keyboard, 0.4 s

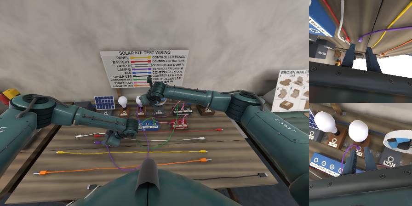R -56 418 483, -36 76 53, 83 1 55, 19. L -261 512 283, -76 64 8, -10 0 -99, 26. Base. Camera 569, 0 66 75, 100 0 0

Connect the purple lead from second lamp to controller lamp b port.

L> a40 f17 w4
